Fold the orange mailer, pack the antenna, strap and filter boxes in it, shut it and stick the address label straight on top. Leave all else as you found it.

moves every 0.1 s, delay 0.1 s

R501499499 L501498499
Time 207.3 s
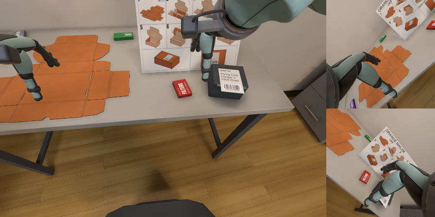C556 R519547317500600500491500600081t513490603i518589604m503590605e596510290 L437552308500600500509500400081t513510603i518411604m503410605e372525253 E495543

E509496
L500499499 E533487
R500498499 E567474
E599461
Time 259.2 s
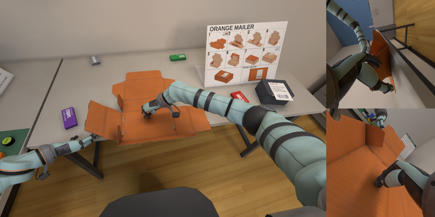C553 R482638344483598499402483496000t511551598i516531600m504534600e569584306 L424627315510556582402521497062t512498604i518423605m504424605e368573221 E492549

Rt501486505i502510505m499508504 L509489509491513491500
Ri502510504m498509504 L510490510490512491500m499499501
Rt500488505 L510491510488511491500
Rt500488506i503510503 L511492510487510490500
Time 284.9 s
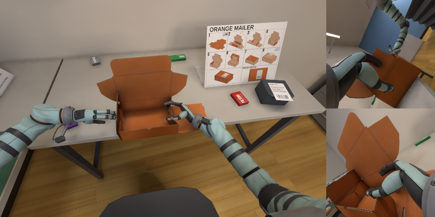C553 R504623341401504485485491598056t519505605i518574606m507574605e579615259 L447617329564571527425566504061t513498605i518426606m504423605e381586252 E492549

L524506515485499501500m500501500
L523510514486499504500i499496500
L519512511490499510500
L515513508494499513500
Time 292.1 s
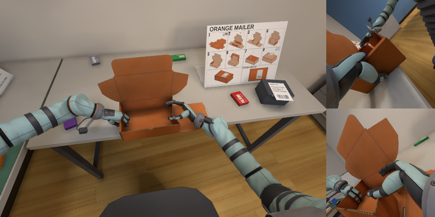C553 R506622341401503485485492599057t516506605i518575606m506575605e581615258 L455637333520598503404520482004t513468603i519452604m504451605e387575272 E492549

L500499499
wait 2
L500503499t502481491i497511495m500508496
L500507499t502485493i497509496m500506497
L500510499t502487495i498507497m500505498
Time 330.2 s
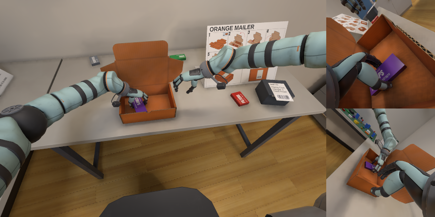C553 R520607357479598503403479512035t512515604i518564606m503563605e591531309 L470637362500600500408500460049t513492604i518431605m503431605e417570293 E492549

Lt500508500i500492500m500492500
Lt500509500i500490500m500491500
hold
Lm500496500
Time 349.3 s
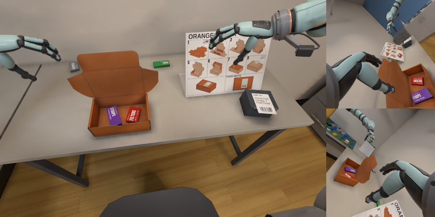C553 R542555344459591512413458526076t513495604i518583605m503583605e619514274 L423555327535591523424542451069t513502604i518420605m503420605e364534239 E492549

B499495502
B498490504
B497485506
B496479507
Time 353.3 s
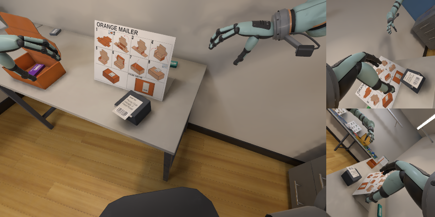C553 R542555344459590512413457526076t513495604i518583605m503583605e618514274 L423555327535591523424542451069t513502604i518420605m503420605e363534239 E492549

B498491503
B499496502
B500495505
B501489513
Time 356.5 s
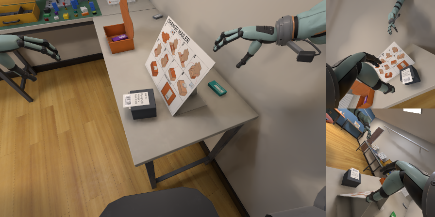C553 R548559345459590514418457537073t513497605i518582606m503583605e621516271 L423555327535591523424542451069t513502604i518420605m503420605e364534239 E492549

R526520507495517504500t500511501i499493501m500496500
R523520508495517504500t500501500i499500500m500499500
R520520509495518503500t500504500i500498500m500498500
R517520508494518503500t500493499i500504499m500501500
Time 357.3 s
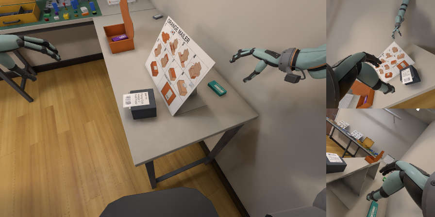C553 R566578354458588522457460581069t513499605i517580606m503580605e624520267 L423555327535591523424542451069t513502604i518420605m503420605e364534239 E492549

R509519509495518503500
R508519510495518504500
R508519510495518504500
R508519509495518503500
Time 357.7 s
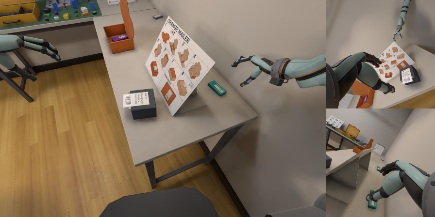C553 R570586358460588525479465591070t513498605i517581606m503580605e624522269 L423555327535591523424542451069t513502604i518420605m503420605e364534239 E492549

R508518509495517503500
R508519510495517503500
R507519511496518503500
R506518511495518503500
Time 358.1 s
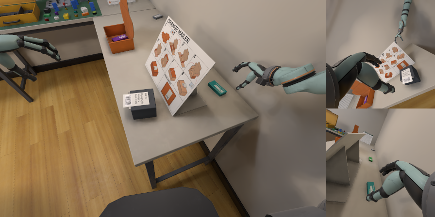C553 R574597364462588529510473596070t513498605i517581606m503580605e622527276 L423555327535591523424542451069t513502604i518420605m503420605e364534239 E492549

R505517512495517503500
R505516513495517503500
R503516514495518503500
R501515516495518503500
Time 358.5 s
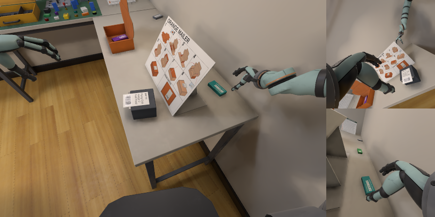C553 R577605370466589531536482592070t513498605i517581606m503580605e618531284 L423555327535591523424542451069t513502604i518420605m503420605e364534239 E492549

R500514518495518503500
R498513519495518503500
R496512520495517503500
R495511522495517503500
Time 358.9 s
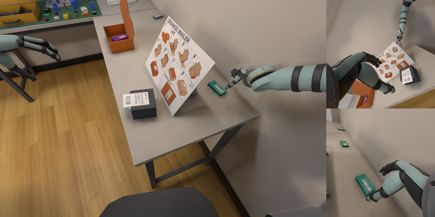C553 R577611377469589532557490581070t513498605i517581606m503580605e613535292 L423555327535591523424542451069t513502604i518420605m503420605e364534239 E492549

R494511523495518503500
R494511524495518503500
R494510524495517503500
R494509522496516503500
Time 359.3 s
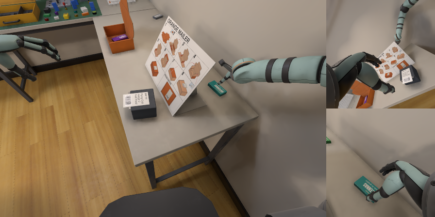C553 R575617387473591533577500564070t513498605i517581606m503580605e602540303 L423555326535591523424542451069t513502604i518420605m503420605e364534239 E492549

R496505513498510502500
R499500504
hold
hold
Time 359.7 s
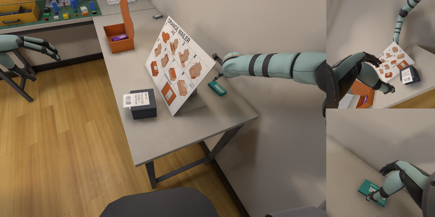C553 R573620394475591533586505551070t513498605i517581606m503580605e594544308 L423555326535591523424542451069t513502604i518420605m503420605e365534238 E492549

R503512498500501499500t500502500i500498500m500498500
R505526498500502500500t500504500i500496500m500495500
R504529498
R503525498t500504500i500496500m500495500
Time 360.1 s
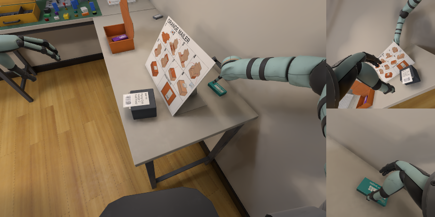C553 R574626394476591533587505550066t513500605i517579606m503579605e592548309 L423555326535591523424542451069t513502604i518420605m503420605e364534239 E492549

R502521498t500504500i500496500m500495500
R501517498m500495500
R500509499t500504500i500496500m500495500
R500502499t500504500i500496500m500495500
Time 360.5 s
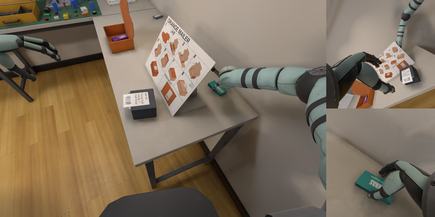C553 R575636393476591533587505549056t513505605i517574606m503572605e590555309 L423555326535591523424542451069t513502604i518420605m503420605e364534239 E492549

Ri500496500m500495500
Rt500504500i500496500m500495500
Rt499504500i501496500m500495500
Rt499504500i501496500m500495500
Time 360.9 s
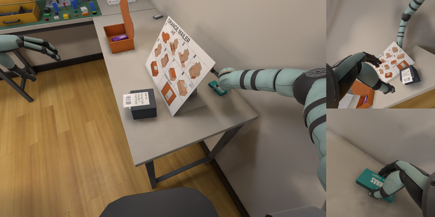C553 R575637393476591533587505550047t513508605i517569606m503567605e589556310 L423555326535591523424542451069t513502604i518420605m503420605e365534239 E492549

Rt500499500i500495500m500499500
Ri500495500
Ri500494500
Rt500502500i500499500m500499500
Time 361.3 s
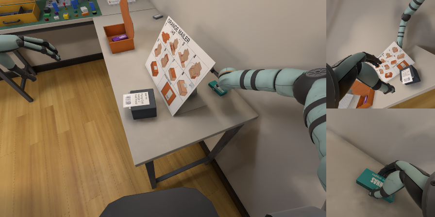C553 R575637393476591533587505550044t513508605i518564606m503565606e589556310 L423555326535591523424542451069t513502604i518420605m503420605e365534239 E492549

Rt500508499i500497499m500497499
Rt500513499i500495499m500496499
Rt501514499i499493499m500496499
Rt501514498i499491498m500494499
R500498499t501511499i499492499m500495499
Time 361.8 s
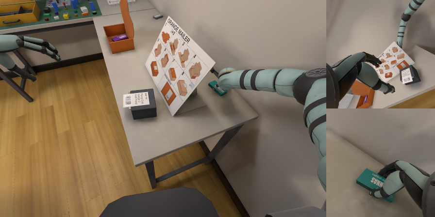C553 R575637393476591533587505550040t513511605i518563605m503564605e589556310 L423555326535591523424542451069t513502604i518420605m503420605e365534239 E492549

Rt501509499i500493499
hold
Rt500509499
Rm500496499
hold
R500490499e499492502
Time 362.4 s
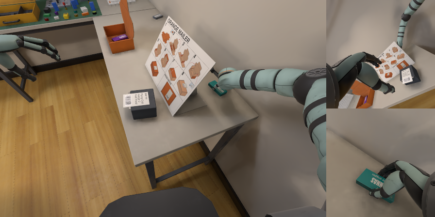C553 R575637393476591533587505550041t513510604i518563605m503563605e589555310 L423555326535591523424542451069t513502604i518420605m503420605e364534239 E492549

R500474499
R500462499
R500459498
R500468498t500512499i500493499
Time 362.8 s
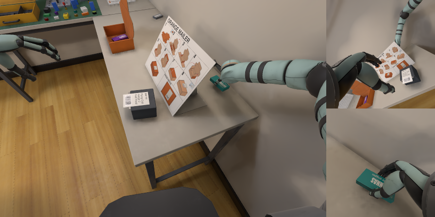C553 R574624393476591533587505550041t513510604i518562605m503563605e594546308 L423555326535591523424542451069t513502604i518420605m503420605e365534239 E492549

R501484499t500513498i500492498
Rt501514498m500495499
hold
Rt501510499i500494499m500497499
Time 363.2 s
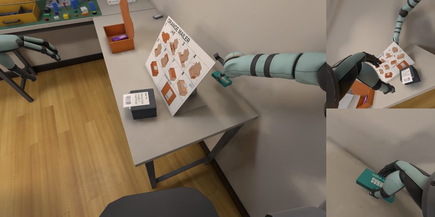C553 R575620393476591533587505550040t512510604i518562605m503563605e594544308 L423555326535591523424542451069t513502604i518420605m503420605e364534239 E492549

Rt501509499
R501498495500499500500
R506493480500493499500
R510488463501486499500
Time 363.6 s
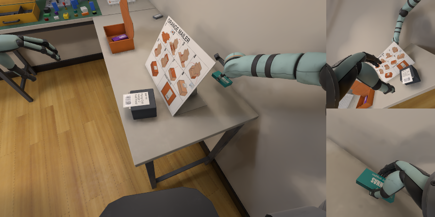C553 R575620392475591533586505551041t513510604i518562605m503563605e595544308 L423555326535591523424542451069t513502604i518420605m503420605e365534238 E492549

R511486455501483500500e538478468
R509486455500482501500t500512499i499493499m500496500
R503486459500482500500t500513499i499492499
R495485463500482500500t501514499m500495499
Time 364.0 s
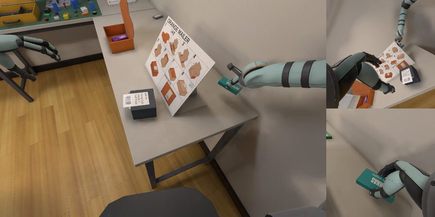C553 R578614374469591527570503571040t513510604i518563605m503563605e610535295 L423555326535591523424542451069t513502604i518420605m503420605e364534239 E492549

R487484467500482500500
R482484471500482500500
R477484473500482500500
R473483474500482500500
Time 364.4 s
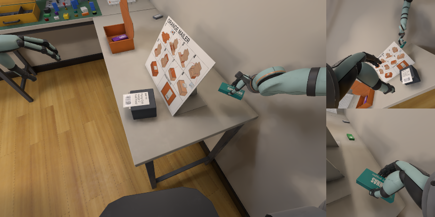C553 R572608360463591519549502587040t513510605i517563605m503563605e618530284 L423555327535591523424542451069t513502604i518420605m503420605e364534239 E492549

R471483476501482500500
R470483476501482500500
R470483476500482500500
R470483477500481500500e498490498
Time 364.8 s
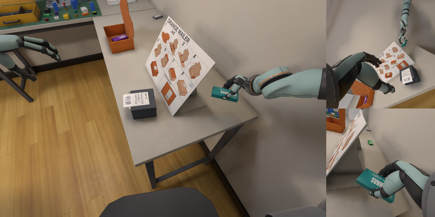C553 R559601350460591509525501597040t513510605i517563605m503563605e620527279 L423555327535591523424542451069t513502604i518420605m503420605e364534239 E492549

R470483477500481500500
R470482476500482500500
R470482476501482500500
R472484478501483500500
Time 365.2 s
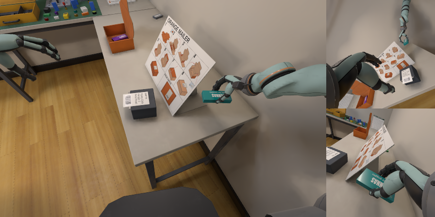C553 R546594339460592499498500600040t513510605i517563605m503563605e620523278 L423554327535591523424542451069t513502604i518420605m503420605e364534239 E492549

R483490486500490501500
R494496494t500511499m501496499
Rt499510499i500493499
Rt499509499i500494499
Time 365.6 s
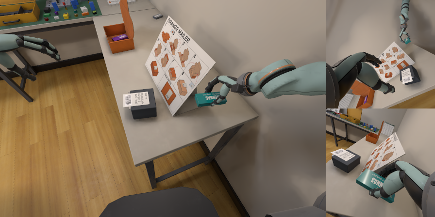C553 R540591334460591494486500599040t513510605i517562605m503563605e620521278 L423555327535591523424542451069t513502604i518420605m503420605e365534239 E492549

hold
Rt500510499 B500504495
B500510487
B500517478
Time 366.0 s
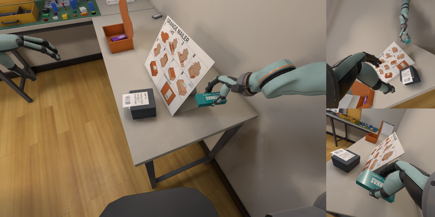C553 R540591334459591494486500599041t512510604i518562605m504563605e619521279 L423554327535591523424542451069t513502604i518420605m503420605e364534238 E492549

B500524469
B500531460
B500536452
B501542445
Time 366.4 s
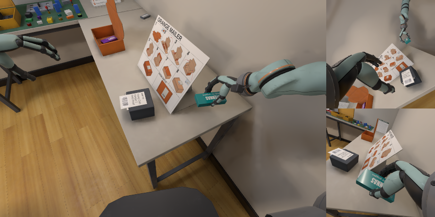C553 R540591335459591494486500599041t512510604i518562605m504563605e619522278 L423554327535591523424542451069t513502604i518420605m503420605e364534239 E492549

Rt502510499m500497499 B501547439
B501551433
B502555428
B502558424
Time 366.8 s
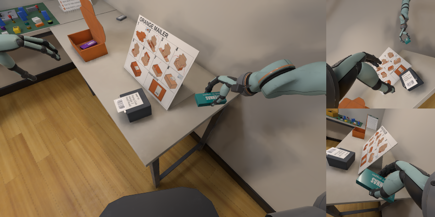C553 R540591335459591494486500599041t513510604i518562605m504563605e620522282 L423554327535591523424542451069t513502604i518420605m503420605e366534236 E492549

B502560422
B503561420
B503562419
B503561420
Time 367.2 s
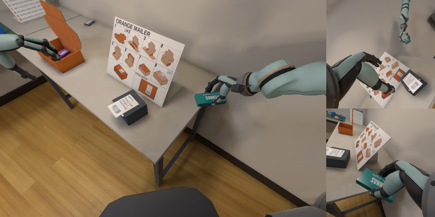C553 R540591335459591494486500599041t513510604i518563605m504563605e621522283 L423554327535591523424542451069t513502604i518420605m503420605e367534237 E492549

B502560421
B502558424
B502555428
B502552432
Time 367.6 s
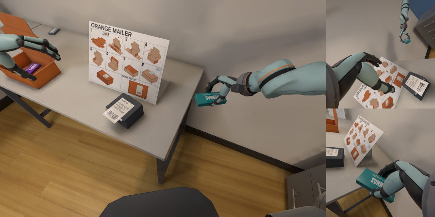C553 R540591335459591494486500599041t513510604i518563605m504563605e620522279 L423555327535591523424542451069t513502604i518420605m503420605e365534240 E492549

B501548438
B501543445
B501536452
B500531459
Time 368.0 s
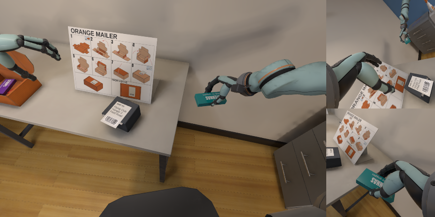C553 R540591335460591494486500599041t513510604i518563605m504563605e621522281 L423555327535591523424542451069t513502604i518420605m503420605e367534238 E492549

R503499500500499500500 B500524468
B500518477
R502499499500500500500 B500510486
B500504494
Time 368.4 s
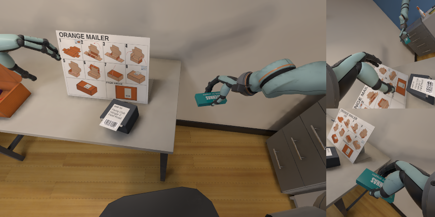C553 R541591335460591494485500599041t513510604i518563605m504563605e620521278 L423555327535591523424542451069t513502604i518420605m503420605e365534239 E492549

B500503499
B501508499
B502513498
B503519497
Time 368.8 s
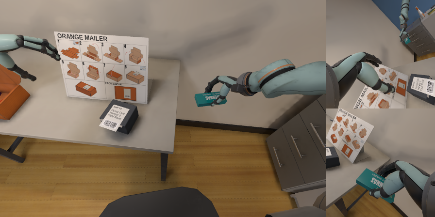C553 R540591335459591494485500599041t513510604i518563605m504563605e618521278 L423554327534591523424542451069t513502604i518420605m503420605e363534239 E492549

B503524496
B503529495
B504534494
B505539493
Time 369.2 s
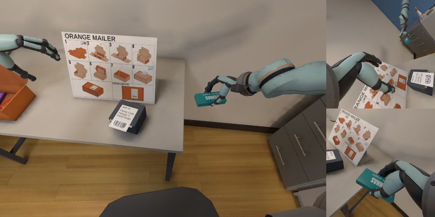C553 R540591335460591494485500599041t513510604i518563605m504563605e621521279 L423555327535591523424542451069t513502604i518420605m503420605e366534239 E492549

B506543492
B507547492
Rt499510499 B507551491
B507555490
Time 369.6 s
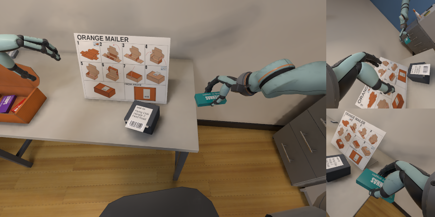C553 R540591335460591494485500599041t513510604i518563605m504563605e621521279 L423554327535591523424542451069t513502604i518420605m503420605e366534239 E492549

B508558490
B508561490
B509564489
B509567488
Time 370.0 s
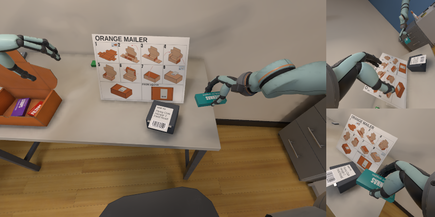C553 R540591335460591494485500599041t512510604i518563605m504564605e622521279 L423554327535591523424542451069t513502604i518420605m503420605e368534239 E492549

Rt502510499 B510568488
B510570487
B510572487
B510572487
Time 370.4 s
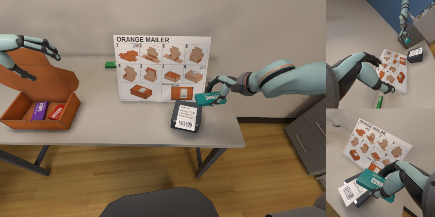C553 R540591335460591494485500599041t513510604i518563605m504564605e623521279 L423554327535591523424542451069t513502604i518420605m503420605e368534239 E492549

B510573487
B510573487
B510573487
B510572488
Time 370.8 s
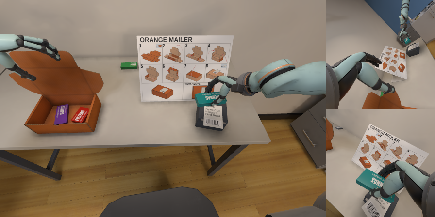C553 R540591335460591494485500599041t513510604i518563605m504564605e623521279 L423554327535591523424542451069t513502604i518420605m503420605e368534239 E492549

B509571488
B509569488
B510567488
B509565488
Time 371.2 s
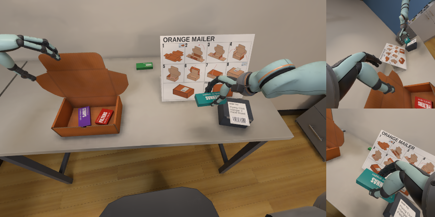C553 R540591335460591494485500599041t513510604i518563605m504564605e623521279 L423555327535591523424542451069t513502604i518420605m503420605e368534239 E492549

B509563488
B508560489
B508557490
B507553491
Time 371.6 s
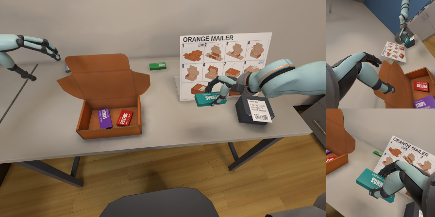C553 R540591335460591494485500599041t513510604i518563605m504564605e623521279 L423555327535591523424542451069t513502604i518420605m503420605e368534239 E492549

B507549492
B506546492
B505541492
B505536493
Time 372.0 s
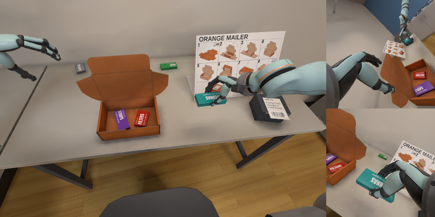C553 R540591335460591494485500599041t513510604i518563605m504564605e622521279 L423555327535591523424542451069t513502604i518420605m503420605e367534239 E492549

B504532495
B503527496
B503521496
B502516497
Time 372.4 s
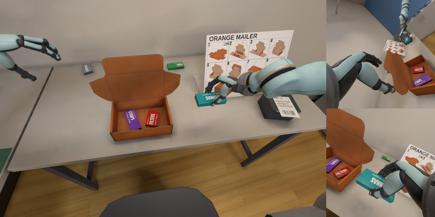C553 R540591335460591494485500599041t513510604i518563605m504564605e621521278 L423555327535591523424542451069t513502604i518420605m503420605e366534239 E492549

B501512498
hold
hold
hold
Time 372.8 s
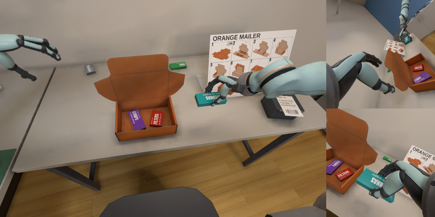C553 R541591334460591494485500599041t513510604i518563605m504564605e620521278 L423555327535591523424542451069t513502604i518420605m503420605e365534239 E492549

hold
hold
hold
hold
